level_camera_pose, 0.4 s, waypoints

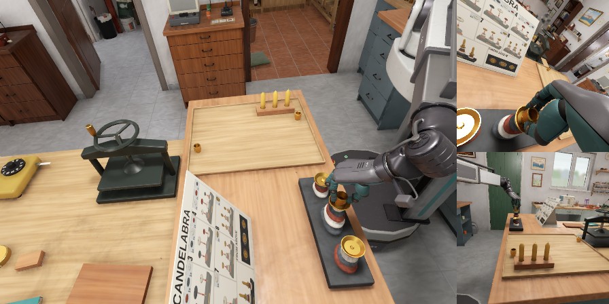R 239 569 357, -1 100 -1, -85 0 52, 19, tips 12 30 121, 25 63 123, 6 65 123, -8 30 72, -16 31 62. Base. Camera 1532, -7 72 69, 100 9 0
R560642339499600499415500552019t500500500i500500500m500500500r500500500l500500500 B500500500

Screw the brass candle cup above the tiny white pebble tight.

R560642339500600500443500582005t511535483i496482494m499478490r500499494l500499496
